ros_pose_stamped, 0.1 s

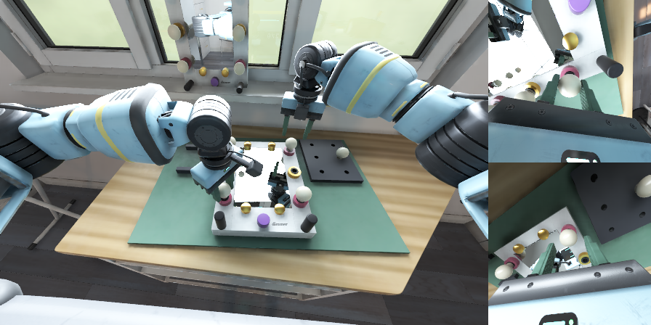R 658 -131 133, 0 -1 -100, -25 -97 1, 55. L 450 75 94, 0 0 -100, -82 57 0, 38. Base. Camera 220 5 460, 67 5 -74, 7 -100 0
right_pose: {position: {x: 0.6578, y: -0.1306, z: 0.1333}, orientation: {x: 0.992, y: -0.128, z: 0.000, w: 0.003}}
right_gripper: {position: 0.0547}
left_pose: {position: {x: 0.4496, y: 0.0753, z: 0.0942}, orientation: {x: 0.462, y: -0.887, z: 0.003, w: 0.000}}
left_gripper: {position: 0.0384}
base: {forward: 0.0000, left: 0.0000, turn_left: 0.000}

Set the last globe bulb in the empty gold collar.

right_pose: {position: {x: 0.6594, y: -0.1546, z: 0.1603}, orientation: {x: 0.998, y: -0.058, z: 0.000, w: 0.003}}
right_gripper: {position: 0.0545}
left_pose: {position: {x: 0.4496, y: 0.0755, z: 0.0944}, orientation: {x: 0.250, y: -0.968, z: 0.002, w: 0.001}}
left_gripper: {position: 0.0355}
